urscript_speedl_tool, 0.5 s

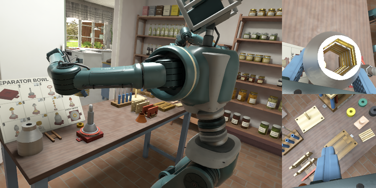R 215 104 1232, -20 82 54, 94 0 34, 0. L -269 277 879, 45 83 33, 60 -1 -80, 69. Base. Camera 470, 3 28 96, 99 -10 0

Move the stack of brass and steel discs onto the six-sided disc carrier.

speedl(in_tool([0.000, 0.000, 0.000, 0.00, 0.00, 0.00]), a=5) # right
rq_move(247) # right
speedl(in_tool([-0.001, 0.109, 0.007, -0.02, 0.01, 0.01]), a=5) # left
rq_move(110) # left
set_base([0.000, 0.000, 0.000])
